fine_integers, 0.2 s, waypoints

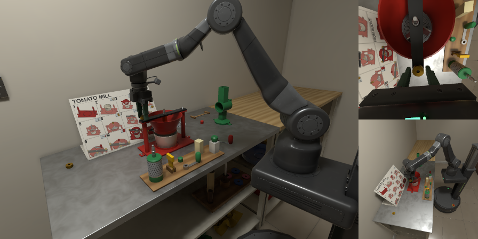R 616 270 190, 1 0 -100, -99 11 -1, 38. Base. Camera -53 730 475, 65 -67 -36, -73 -68 -4
61609,27023,19050,-20948,23381,-98,3818,0,0,0

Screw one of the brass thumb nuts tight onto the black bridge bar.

61624,27037,19061,-25834,17845,-80,3818,-1,-6,0
